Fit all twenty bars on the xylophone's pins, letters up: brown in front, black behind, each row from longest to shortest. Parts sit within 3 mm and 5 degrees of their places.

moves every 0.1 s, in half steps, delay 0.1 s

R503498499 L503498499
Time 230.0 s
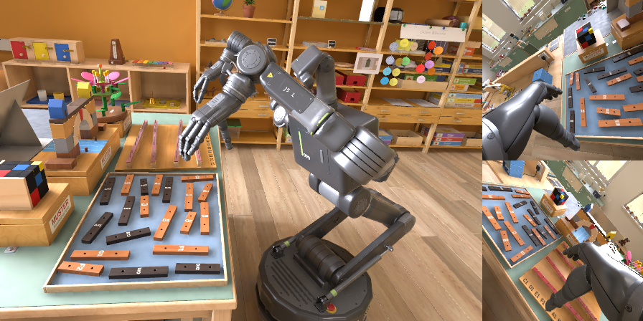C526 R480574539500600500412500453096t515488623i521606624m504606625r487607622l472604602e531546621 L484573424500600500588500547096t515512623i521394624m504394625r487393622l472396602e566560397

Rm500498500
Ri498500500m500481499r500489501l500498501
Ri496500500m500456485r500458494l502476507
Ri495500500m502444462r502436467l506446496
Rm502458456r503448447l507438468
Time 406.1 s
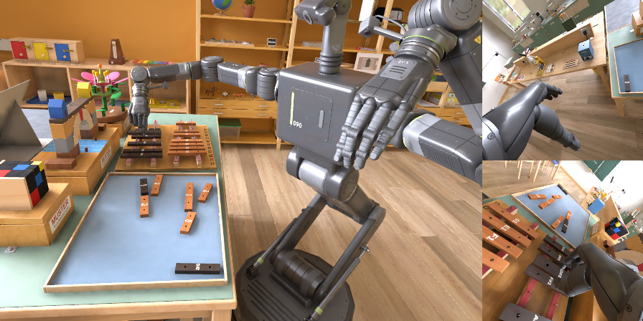C526 R408617559500600499516499401010t515529625i515564626m507544568r490541560l479540554e475556592 L550542364500600500577500564096t515512623i521394624m504394625r487393622l472396602e620551366

R489532550503498499500
R493528523
R499518506
hold
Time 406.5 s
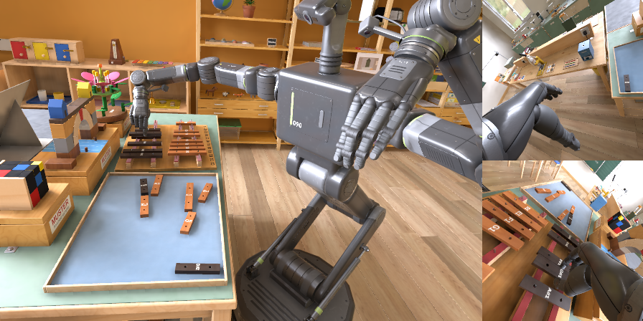C526 R406623565500600500517500401010t515529625i515564626m507544568r490541560l479540554e472558589 L550542364500600500577500564096t515512623i521394624m504394625r487393622l472396602e620551366

hold
hold
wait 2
R501496494
hold
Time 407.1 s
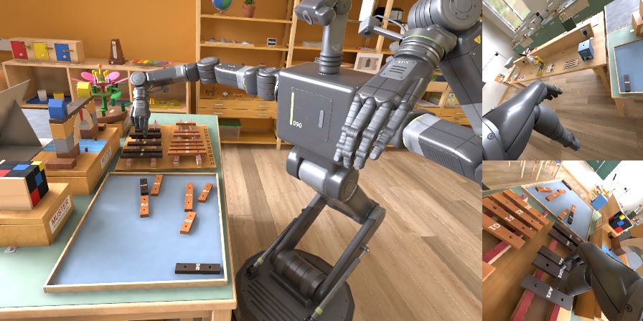C526 R406623566500600500517500401010t515529625i515564626m507544568r490541560l479540554e472557589 L550542364500600500577500564096t515512623i521394624m504394625r487393622l472396602e620551366

hold
hold
R502500501
R502504501
R500506500
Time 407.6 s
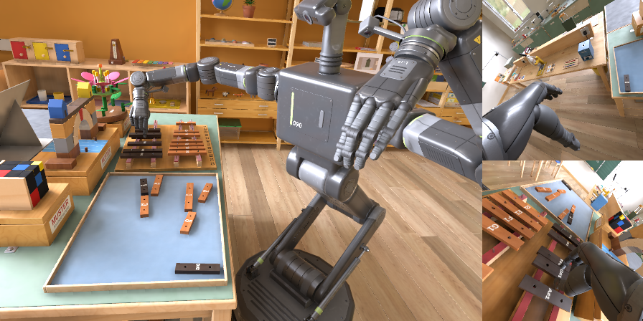C526 R406623565500600500517500401010t515529625i515564626m507544568r490541560l479540554e472558589 L550542364500600500577500564096t515512623i521394624m504394625r487393622l472396602e620551366

R501508498
R501510498
R503512499
R502508501
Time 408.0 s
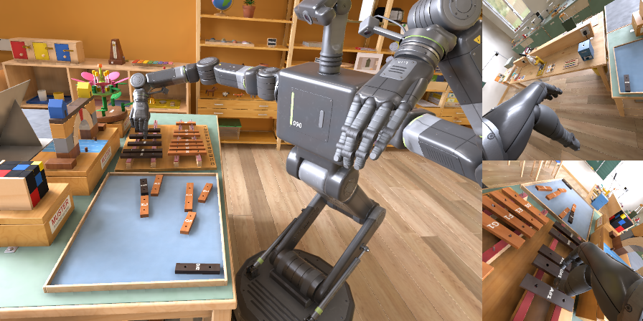C526 R406625565500600500517500401010t515529625i515564626m507544568r490541560l479540554e472558588 L550542364500600500577500564096t515512623i521394624m504394625r487393622l472396602e620551366

hold
R501498498
hold
hold
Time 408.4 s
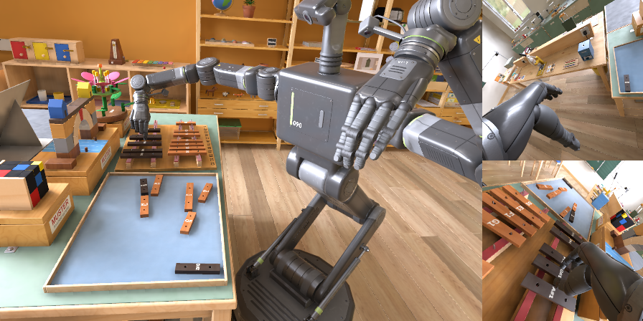C526 R406627565500600500517500401010t515529625i515564626m507544568r490541560l479540554e471558588 L550542364500600500577500564096t515512623i521394624m504394625r487393622l472396602e620551366

R503504499t501504499i501496499
R503512499t499500500i500499500
R503512499t500499500i500501500
Rt500498500i499502500
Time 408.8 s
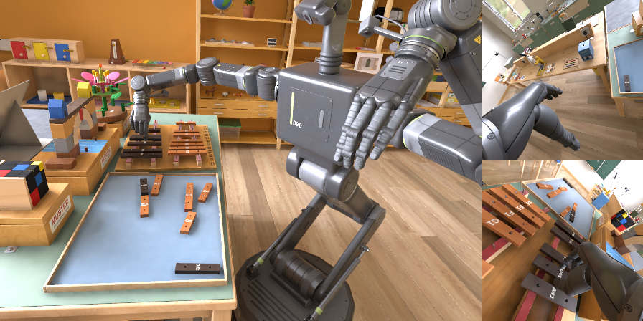C526 R406628565500600500517500401011t515528625i515565626m507544568r490541560l479540554e471559588 L550542364500600500577500564096t515512623i521394624m504394625r487393622l472396602e620551366

R500498500t501498500i500502500
R500494500t501497500i500503500
R500484500t500495500i500505499m500500502r500500502l500500502
R504472497t500494500i500505499m500499503r500499504
